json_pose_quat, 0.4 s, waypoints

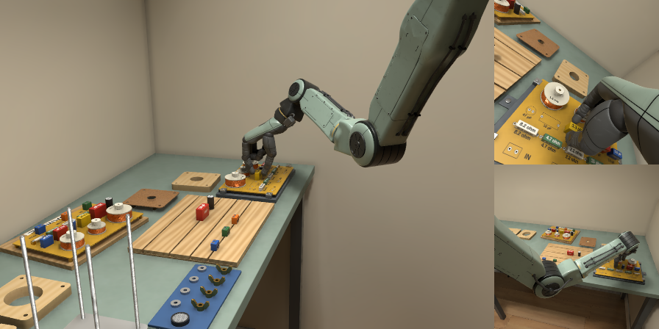R 589 -349 53, 2 0 -100, 100 5 2, 7, tips 19 38 149, 21 75 150, 8 52 89, -13 48 80. Camera 57 906 503, 39 -87 -30, -91 -41 -1
{"arm": {"position": [0.589, -0.349, 0.053], "rotation": [0.010, 0.691, 0.723, 0.006], "gripper": 0.007, "thumb": [0.019, 0.038, 0.149], "index": [0.021, 0.075, 0.150], "middle": [0.008, 0.052, 0.089], "ring": [-0.013, 0.048, 0.080]}}

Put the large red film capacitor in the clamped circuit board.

{"arm": {"position": [0.595, -0.299, 0.089], "rotation": [0.005, 0.691, 0.723, 0.004]}}
